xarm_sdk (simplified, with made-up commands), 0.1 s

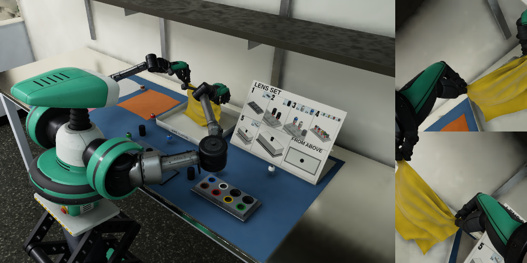R 690 -101 162, 43 9 -90, 88 16 44, 0, tips 15 36 125, 22 50 126, 4 50 125, -13 46 122, -28 49 109. L 690 96 202, 42 -7 -90, -89 15 -43, 0, tips 15 -38 126, 21 -51 126, 3 -52 126, -13 -47 122, -27 -49 109. Base. Camera -395 -943 906, 62 56 -55, 67 -75 0
right.set_servo_cartesian([690.4, -100.7, 162.0, 153.9, -0.6, 100.5])
right.set_gripper_position(0)
right.move_thumb(15.1, 36.4, 125.0)
right.move_index(21.6, 50.5, 125.7)
right.move_middle(4.1, 49.6, 125.3)
right.move_ring(-12.5, 46.4, 121.9)
right.move_little(-28.0, 49.0, 108.8)
left.set_servo_cartesian([690.0, 96.3, 202.4, -154.6, 0.1, -99.5])
left.set_gripper_position(0)
left.move_thumb(14.8, -37.8, 126.1)
left.move_index(21.1, -51.3, 125.9)
left.move_middle(3.5, -51.7, 125.5)
left.move_ring(-12.9, -46.6, 121.9)
left.move_little(-27.1, -48.9, 108.8)
base.move(0.0, 0.0, 0.0)

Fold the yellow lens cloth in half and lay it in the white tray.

right.set_servo_cartesian([710.6, -101.0, 141.0, 153.0, -0.7, 100.5])
right.move_thumb(16.1, 48.1, 121.3)
right.move_index(20.5, 43.2, 123.3)
right.move_middle(4.3, 46.9, 123.9)
right.move_little(-27.9, 48.9, 108.7)
left.set_servo_cartesian([710.1, 97.7, 182.3, -153.9, 0.3, -99.5])
left.move_thumb(16.3, -53.7, 121.3)
left.move_index(20.3, -43.6, 122.9)
left.move_middle(3.9, -47.9, 123.7)
left.move_ring(-12.9, -46.5, 121.9)
left.move_little(-27.0, -48.9, 108.7)
